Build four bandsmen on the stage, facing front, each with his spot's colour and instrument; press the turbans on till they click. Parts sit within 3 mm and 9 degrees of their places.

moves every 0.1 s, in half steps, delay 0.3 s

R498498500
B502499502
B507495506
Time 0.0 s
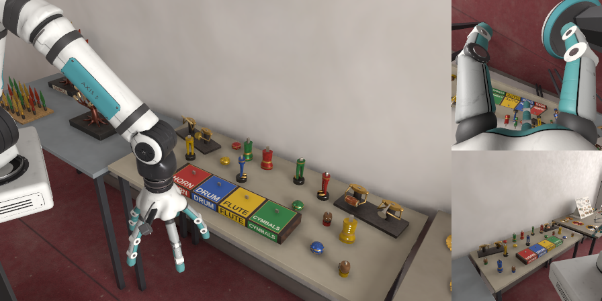C532 R465662412500600500454500589158t500410647i585472647m553573647r447573647l415472647e392533437

R500500500 B515490511
B523485517
B530481522
B536477526
B542474531
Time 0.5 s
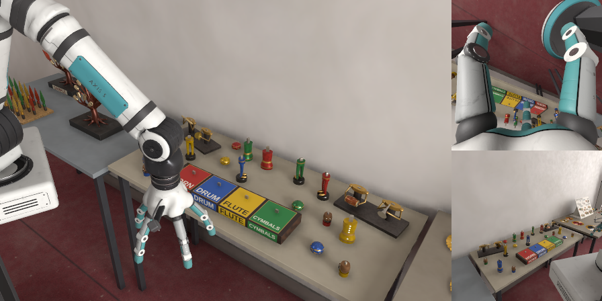C532 R470661415500600500452500588158t500410647i585472647m553573647r447573647l415472647e395533438

B547471535
B550469537
B552467539
B554466541
B556466541
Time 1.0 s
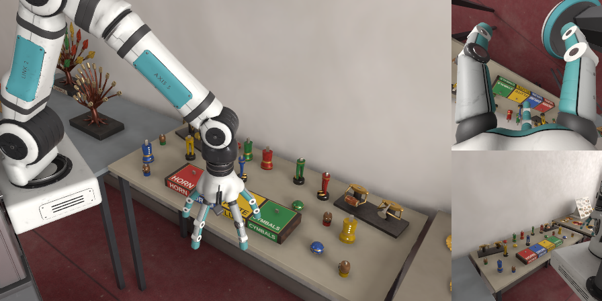C532 R500661428500600500442500582158t500410647i585472647m553573647r447573647l415472647e420533442

B555466540
B553467540
B551469538
B548471535
B543474532
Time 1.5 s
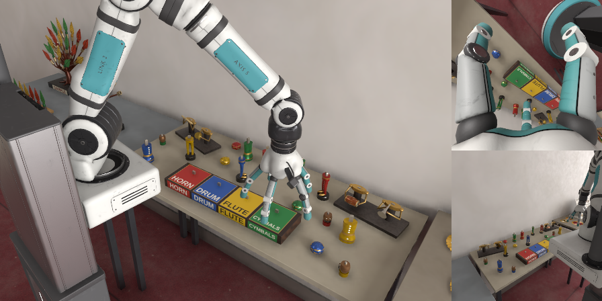C532 R536662451500600500430500572158t500410647i585472647m553573647r447573647l415472647e455533452

B537477528
B530480523
B524484518
B517489513
B510494507
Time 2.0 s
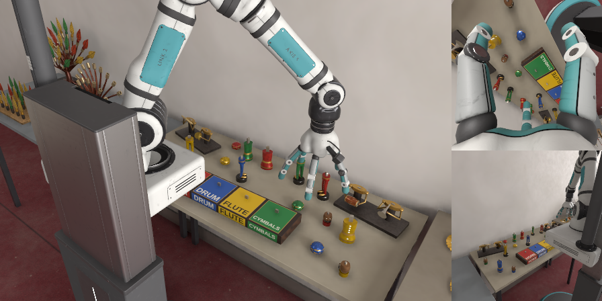C532 R561662473500600500422500562158t500410647i585472647m553573647r447573647l415472647e482533465

hold
hold
hold
hold
hold
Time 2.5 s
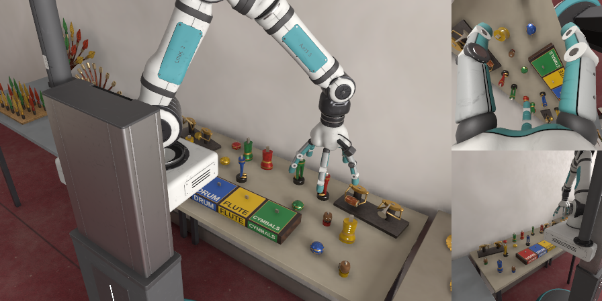C532 R568662480500600500420500560158t500410647i585472647m553573647r447573647l415472647e491533470

R500496502t500503500i497501500m498498500r502498500l503501500
R501492506500502500500t500506500i494502500m496495500r504495500l506502500
R505490515500504500500t500509500i492503500m495493500r505493500l508503500
R509490525500510500500t500510500i491503500m494492500r506492500l509503500
R512494536500520500500t500509500i490503500m494492500r506492500l509503500
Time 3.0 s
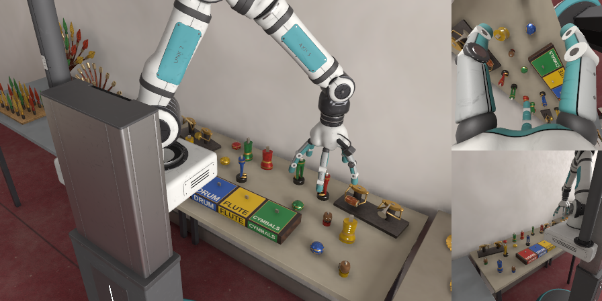C532 R568661480500600500420500560158t500412647i583473647m551571647r449571647l417473647e491533470

R515498544500532500500t500507500i490503500m494491500r506492500l510503500
R519506553500542500500t500505500i490503500m494491500r506491500l510503500
R520512558500548500500t500505500i490503500m494491500r506491500l510503500
R519518560500550500500t500506500i490503500m494491500r506491500l510503500
R519520560502552498500t500507500i490504500m494491500r506491500l510504500
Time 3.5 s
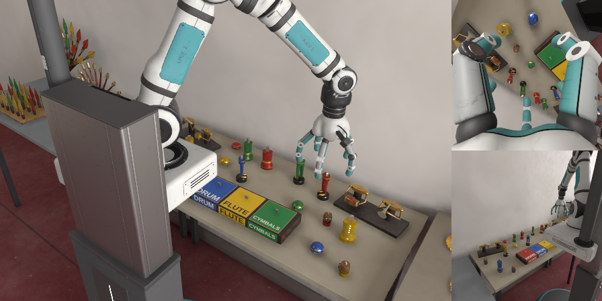C532 R571660489500600500434500575129t500426647i568478647m542558647r458559647l431478647e493534472

R520526558502552498500t500508500i489504500m493491500r507491500l511504500
R520530556500552500500t500509500i489504500m493491500r507491500l511504500
R519532553500554500500t500509500i489503500m493491500r507491500l511503500
R517534551500554498500t500508500i489503500m493491500r507491500l511503500
R518538549500552498500t500508500i489503500m493490500r507490500l511503500
